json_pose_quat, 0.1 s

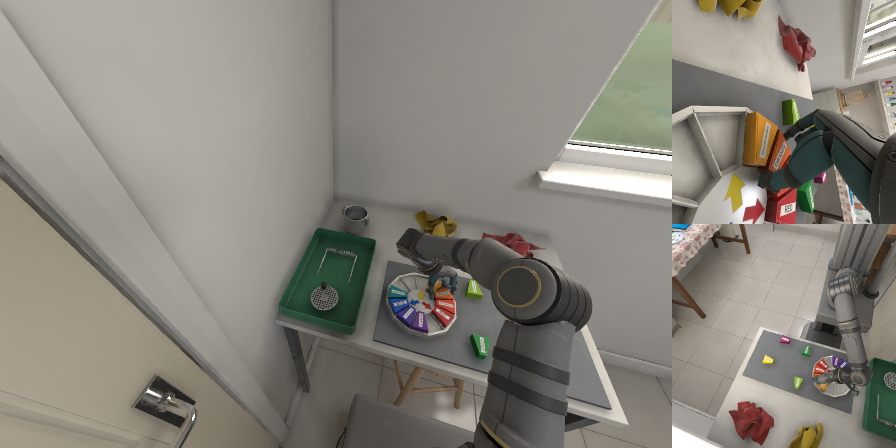R 499 2 42, -32 -19 -93, 50 -87 1, 37, tips 12 5 105, 12 72 106, 5 37 53. Base. Camera 19 183 704, 70 21 -69, 29 -96 0
{"arm": {"position": [0.499, 0.002, 0.042], "rotation": [0.052, 0.949, 0.253, -0.181], "gripper": 0.037, "thumb": [0.012, 0.005, 0.105], "index": [0.012, 0.072, 0.106], "middle": [0.005, 0.037, 0.053]}, "base": [0.000, 0.000, 0.000]}

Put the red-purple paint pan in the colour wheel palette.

{"arm": {"position": [0.499, 0.002, 0.043], "gripper": 0.040, "thumb": [0.013, 0.004, 0.105], "index": [0.012, 0.074, 0.106], "middle": [0.005, 0.036, 0.057]}}
